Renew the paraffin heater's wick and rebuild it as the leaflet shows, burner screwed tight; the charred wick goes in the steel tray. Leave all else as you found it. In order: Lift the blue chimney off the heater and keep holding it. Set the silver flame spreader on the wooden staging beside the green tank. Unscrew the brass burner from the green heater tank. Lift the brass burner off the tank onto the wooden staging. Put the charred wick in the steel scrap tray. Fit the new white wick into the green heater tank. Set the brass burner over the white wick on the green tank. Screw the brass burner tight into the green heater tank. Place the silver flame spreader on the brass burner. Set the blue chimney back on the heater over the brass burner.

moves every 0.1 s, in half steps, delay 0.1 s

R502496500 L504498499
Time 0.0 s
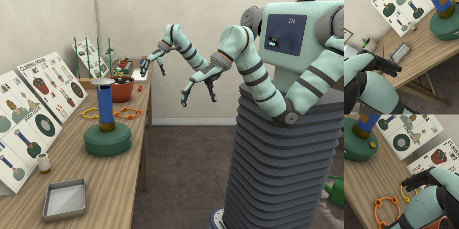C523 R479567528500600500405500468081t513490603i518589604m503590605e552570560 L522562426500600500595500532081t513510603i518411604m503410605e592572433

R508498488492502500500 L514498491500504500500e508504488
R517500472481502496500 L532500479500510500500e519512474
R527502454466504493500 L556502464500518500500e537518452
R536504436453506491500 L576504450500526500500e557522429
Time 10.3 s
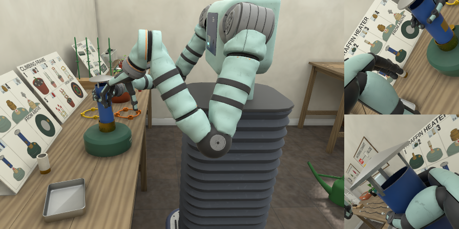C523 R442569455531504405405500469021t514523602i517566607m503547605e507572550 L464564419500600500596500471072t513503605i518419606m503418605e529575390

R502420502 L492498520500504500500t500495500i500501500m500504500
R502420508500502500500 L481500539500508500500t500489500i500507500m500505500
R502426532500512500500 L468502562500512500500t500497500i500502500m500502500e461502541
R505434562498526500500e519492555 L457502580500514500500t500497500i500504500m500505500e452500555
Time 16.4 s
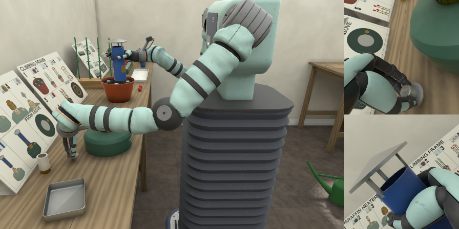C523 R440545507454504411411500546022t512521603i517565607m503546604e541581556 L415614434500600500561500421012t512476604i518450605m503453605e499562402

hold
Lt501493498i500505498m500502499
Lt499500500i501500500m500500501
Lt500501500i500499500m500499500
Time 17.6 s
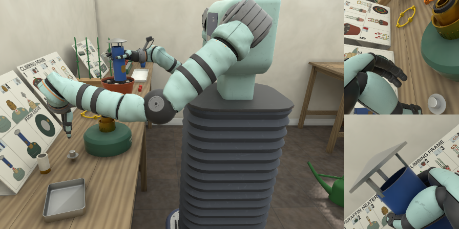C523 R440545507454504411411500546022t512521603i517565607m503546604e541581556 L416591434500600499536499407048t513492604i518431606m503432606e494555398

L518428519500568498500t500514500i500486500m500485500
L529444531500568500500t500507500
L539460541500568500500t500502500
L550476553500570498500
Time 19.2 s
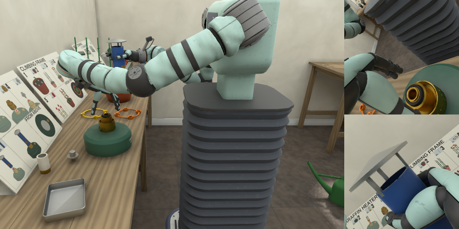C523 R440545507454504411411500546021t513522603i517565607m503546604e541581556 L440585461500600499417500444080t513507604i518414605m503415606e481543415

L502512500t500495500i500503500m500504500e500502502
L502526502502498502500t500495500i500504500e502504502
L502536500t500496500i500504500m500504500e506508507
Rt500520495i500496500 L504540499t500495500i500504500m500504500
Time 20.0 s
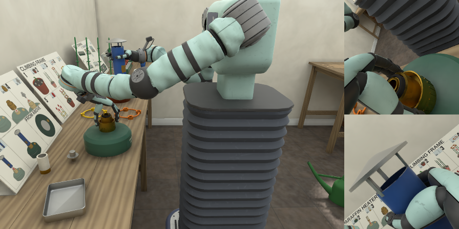C523 R440545507454504411411500546022t513521603i517565607m503546604e541581557 L440597462500600500418500443061t513497605i518423606m503423606e483546418

Lt500501500m500505500
Li500503500m500505500
Li500503500m500505500
Li500504500m500500499
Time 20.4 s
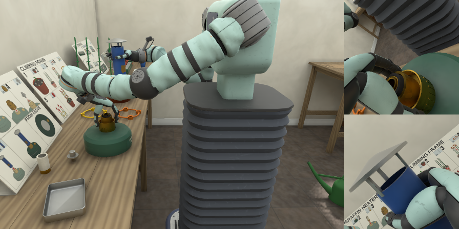C523 R440545507454504411411500546022t513521603i517565607m503546604e541581557 L440597462500600500418500443058t513497604i518427606m503428606e483546418

Lt500496500i500501500m500501499
Lt500488500i500505500m500504499
Lt501480499i499510499m500507499
Lt501479498i499513499m500509499
Lt501479498i499514499m500510499
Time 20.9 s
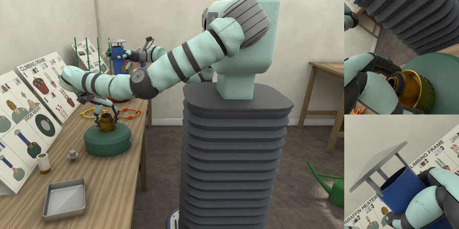C523 R440545507454504411411500546022t513521603i517565607m503546604e541581557 L440598462500600500418500443054t513495605i518428605m503429605e483546418

hold
L504496497t502479498
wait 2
L502498498500454500500t503475497i500516498m501511498
L502498498500410500500t503470495i500519498m501512498
L504498497500394500500t505469494i499520497m500513497
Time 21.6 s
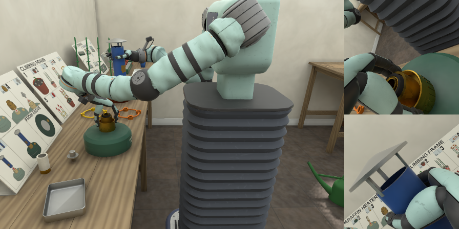C523 R440545507454504411411500546022t513521603i517565607m503546604e541581557 L440598462500600500426500433053t511494604i518429605m503429605e485549415

L504500497502390500500
L502500498502390502500t507469494e574564454
L504500497500390502500
L504498499500390500500e571552490
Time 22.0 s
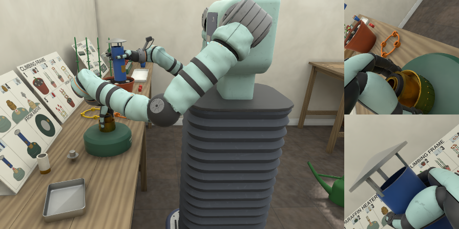C523 R440545507454504411411500546022t513521603i517565607m503546604e541581557 L440598461500600499498499400053t512494604i518429605m503430605e498562402

L504498499500392500500
L506496501500392502500e564546534
L506496501500392502500e549536541
Rm501485493 L504496501500390500500e521518534
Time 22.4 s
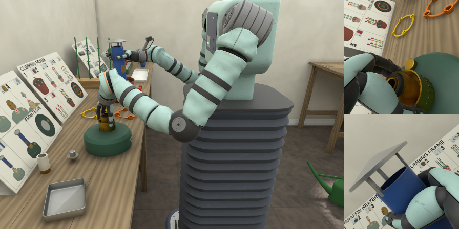C523 R440545507454504411411500546022t513521603i517565607m503546604e541581557 L440597461500600499572499430052t513494604i518429605m503430605e512572403

L505496503500390500500e496504531
L505496503498392502500e482496542
L503496504498392502500e476492560
L501496504498390500500t502470495i499520497m501512498e487494595
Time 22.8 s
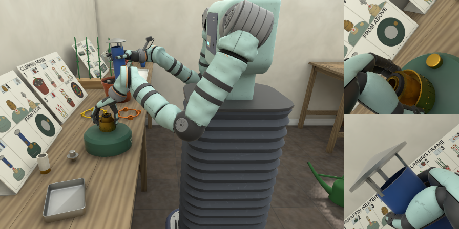C523 R440545507454504411411500546022t513521603i517565607m503546604e541581556 L440597461501600500600499505052t514494604i518429605m503430605e514574411

L501496504498398500500e495492607
L501494504498438500500
L501496504498478500500
hold
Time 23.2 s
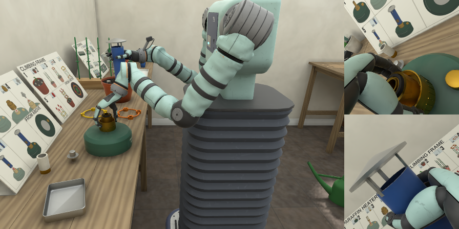C523 R440545507454504411411500546022t513521603i517565607m502546604e541581556 L440597461501600500575499566053t513495604i518429605m503430605e512572429

hold
Lt503476497i499514499m501509499e492498491
Lt501492500i500505500m500503500
L500496500500502500500t500501500i500499500m500499500e492496489
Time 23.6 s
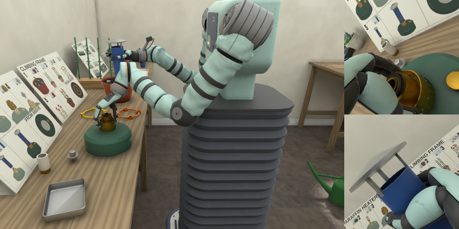C523 R440545507454504411411500546022t513521603i517565607m502546604e541581556 L440597461501600500574500568053t513495604i518429605m503430605e511572429

Rt499520495m502484493 L500496500500510500500t500501500i500499500m500499500e489496478
L502496500500546500500t500501500i500498500m500498500e481494428
L502496500502586500500t500502500i500498500m500498500
L504498497502606500500t500505500i500495500m500495500
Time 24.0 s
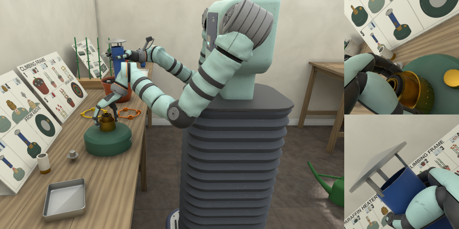C523 R440545507454504411411500546022t512521603i517565607m503547605e541581557 L440597462500600499583500556057t512497604i518427605m503428605e509571421

L505498497502610500500t500507500i500492500m501491500
L505496497502608498500t500504500i500495500m501493500
L504496497502608498500
L502496500502610500500t500499500
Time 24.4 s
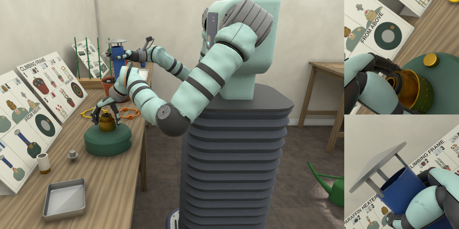C523 R440545507454504411411500546022t512521603i517565607m503547605e541581557 L441597461500600498598500479071t512503604i518420605m503420606e502562394

L502496500504610499500
L500494498504608497500e463442477
L499492496502606500500
L500494498502608500500
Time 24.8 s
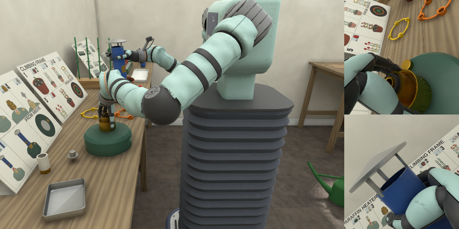C523 R440545507454504411411500546022t512521603i517565607m503547605e541581556 L441598461500600498551498414071t512502604i518420605m504419606e495548383

L500494500502608498500
L501494504502608498500
L501496504502610500500
L502496502502610500500
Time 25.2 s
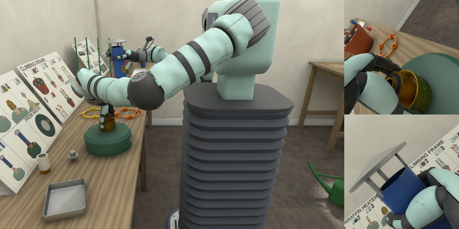C523 R440545507454504411411500546022t512521603i517565607m503547605e541581556 L441597461499600499473499404070t512502604i518420605m504419606e486543393

L502494502500602498500
L502494502500564500500
hold
L504496499498504500500
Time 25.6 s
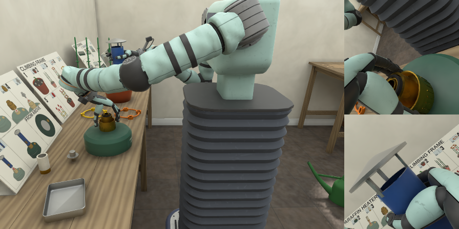C523 R440545507454504411411500546022t512521603i517565607m503547605e541581556 L440597461500600501419500442070t512502604i518420605m504419606e479538411

hold
hold
L502498500t500497500i500502500m500502500
Lt500495500i500505500m500505500
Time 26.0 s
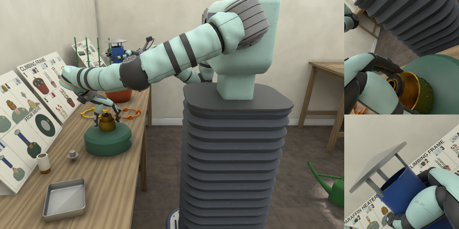C523 R440545507454504411411500546022t512521603i517565607m503547605e541581556 L441597461500600500418500443070t512502604i518420605m504419606e478538412

L502498500500498500500t500495500
Lt500495500i500505500m500505500
Rm502483491 Lt500495500i500505500m500505500
Lt500495500i500505500m500505500
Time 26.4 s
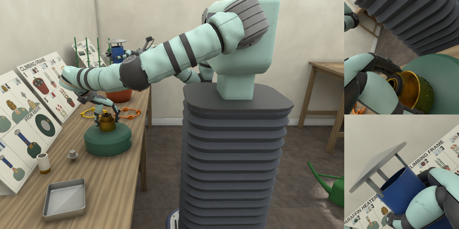C523 R440545507454504411411500546022t512521603i517565607m503547605e541581556 L440597462500600500418500443060t513497604i517425605m504424606e478538412

Lt501500500i501500500m500505500
L502496500500498500500t500496500i500502500m500501499
Lt501488500i500507500m500503499
L502496500500492500500t501479498i499513499m500505499
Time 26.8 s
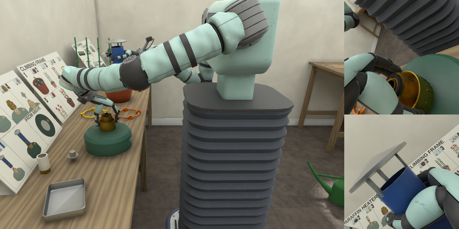C523 R440545507454504411411500546022t512521603i517565607m503546604e541581556 L440597462500600500418500442056t513496604i518427605m504427605e478538412

L504496499500454500500t501478498i499514499m500507499
L504496499500414500500t501478497i499515499m500508499
L504496497500396502500
L504496497500392502500
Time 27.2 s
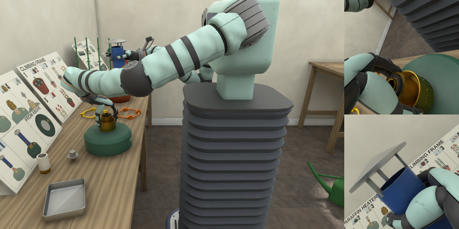C523 R440545507454504411411500546022t512521603i517565607m503546604e541581557 L440597462500600499442499418053t512494604i518428605m503428605e482540402

L502496498502392500500
L502498498502392502500
L502498498500392502500e536514456
L504498499500394500500
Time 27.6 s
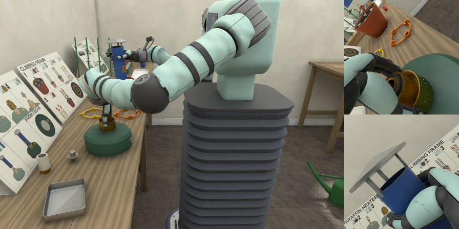C523 R440545507454504411411500546022t512521603i517565607m503546604e541581557 L440597462500600499520499402053t512493604i518427605m503427605e490544385

L504498499500394500500
L502496498500392502500e533562530
L502496498501390504500
L502498498498390502500
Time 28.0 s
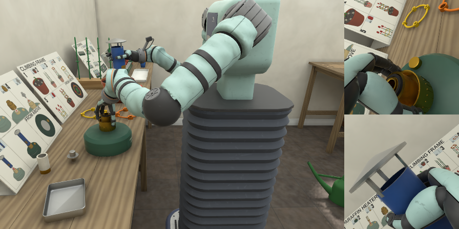C523 R440545507454504411411500546022t512521603i517565607m503546604e541581557 L440597462501600500584499446053t513493604i518427605m503427605e497552385

L502496500498390500500
L500496498498390500500
Rt501521494m502484492 L500496498496392501500
L502496498496400501500
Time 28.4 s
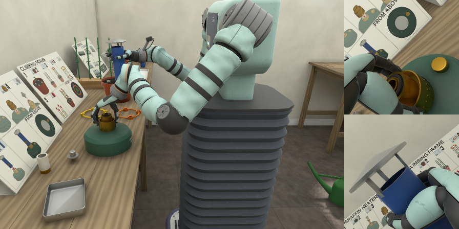C523 R440545507454504411411500546022t512521603i517565607m503546604e541581556 L440597462501600502597499525053t513493604i518428606m503428605e504567406

L504496499496436501500
hold
hold
hold
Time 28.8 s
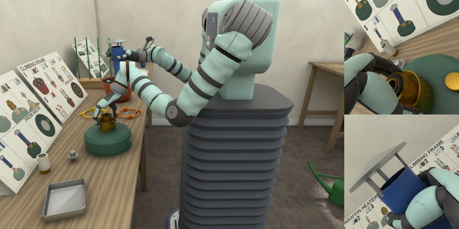C523 R440545507454504411411500546021t513522603i517565607m503546604e541581556 L440597462501600500574499568053t512494604i518428606m503428605e508571425

Lt501483499i500511500m500505500
Lt500494500i500504500m500502500
Lt500501500i500499500m500499500
L504498497500510500500t500501500
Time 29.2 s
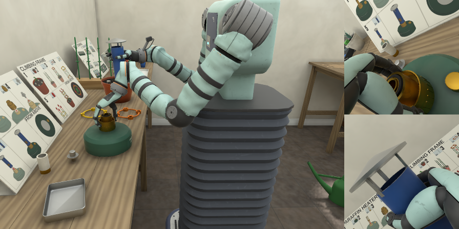C523 R440545507454504411411500546021t513522603i517565607m503546604e541581556 L440597462500600500574500567054t513494604i518427606m503428605e508571425

L502496498500548500500t500502500i500499500m500498500e479488427
L502496500500586500500t499502500i500498500m500498500
L504498497500604500500t500506500i500495500m500495500
L503498495502608498500t500507500i500494500m500494500
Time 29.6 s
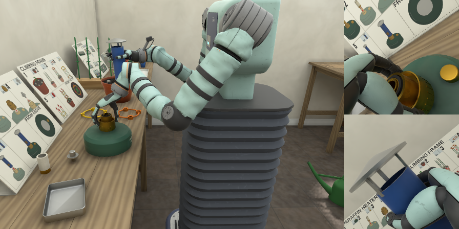C523 R440544507454504411411500546021t513522603i517565607m503546604e541581557 L440597462500600499592501539059t513496604i518425606m503425605e505568411

L504496497502608498500t500505500e467428386
L504496499502610498500t500502500
L504496499504610497500
L502496498504608497500t500499500
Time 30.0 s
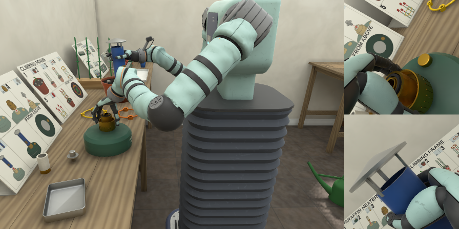C523 R440545507454504411411500546021t513522603i517565607m503546604e541581557 L441597461500600498591499459071t513503604i518420606m503420605e498554387

L499496496504608497500
L497494496504608499500e465456507
L498492498504606499500
L500494502502608500500
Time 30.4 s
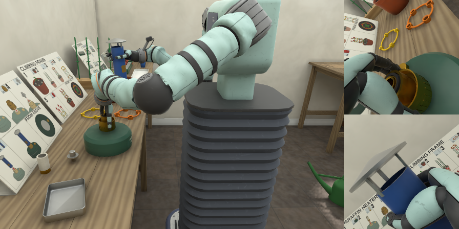C523 R440545507454504411411500546021t513522603i517565607m503546604e541581556 L441597461500600498533499406070t513502604i518419606m503420605e491541382

L501494504502608500500
L503494504502610498500
L503496504500610498500
L502496502500602500500
